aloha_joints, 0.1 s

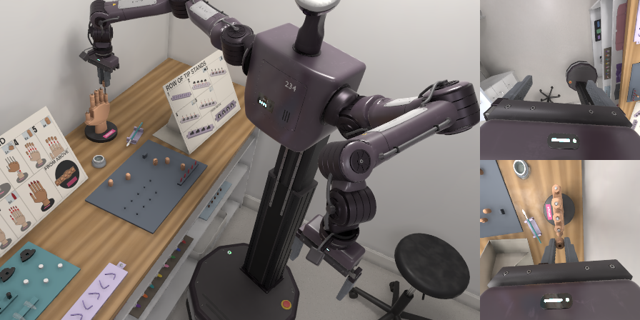R joints 71 101 -92 65 -72 12 -140, 237 -720 1070, 0 0 -100, 28 -96 0, 17. L joints -21 137 18 92 -77 43 114, 472 410 1325, 0 0 -100, 0 -100 0, 110. Torso joints 920. Base. Camera 1032 569 2064, -60 -44 -66, -69 71 15
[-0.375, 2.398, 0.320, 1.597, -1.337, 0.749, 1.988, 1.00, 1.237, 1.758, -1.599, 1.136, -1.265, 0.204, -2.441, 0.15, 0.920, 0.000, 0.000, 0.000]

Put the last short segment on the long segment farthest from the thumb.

[-0.375, 2.398, 0.320, 1.597, -1.337, 0.750, 1.988, 1.00, 1.231, 1.754, -1.611, 1.137, -1.249, 0.211, -2.434, 0.00, 0.920, 0.000, 0.000, 0.000]
